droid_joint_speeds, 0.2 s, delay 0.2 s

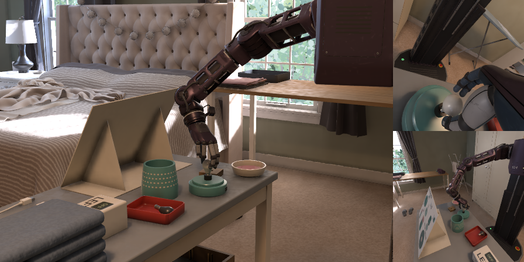R joints 77 32 -129 53 -36 72 41, 448 -222 89, -1 0 -100, -75 66 1, 41, tips 13 12 104, 20 66 106, 5 66 105, -8 34 55, -18 33 50. Torso joints 787. Base. Camera -31 1165 516, 34 -91 -22, -94 -35 -1

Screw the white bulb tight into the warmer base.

[0.00, 0.00, 0.00, 0.00, 0.00, 0.00, 0.00, 0.64, 0.000, 0.029, 0.000, 0.000, -0.027, -0.005, 0.005, -0.049, 0.000, 0.000, 0.000, 0.000, 0.000, 0.000, 0.000, 0.000, 0.000, 0.000, 0.00]
